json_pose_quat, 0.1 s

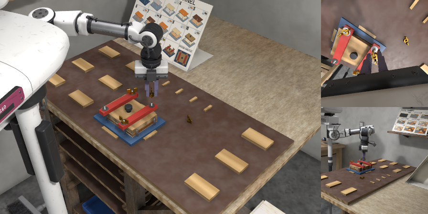R 626 -222 1015, -1 0 -100, 40 -92 0, 17. Base. Camera -378 -644 1837, 72 28 -63, 36 -93 0
{"arm": {"position": [0.626, -0.222, 1.015], "rotation": [0.001, -0.979, -0.202, 0.004], "gripper": 0.017}, "base": [0.000, 0.000, 0.000]}

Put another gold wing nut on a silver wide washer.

{"arm": {"position": [0.625, -0.222, 0.996], "rotation": [0.001, -0.979, -0.202, 0.000], "gripper": 0.000}}
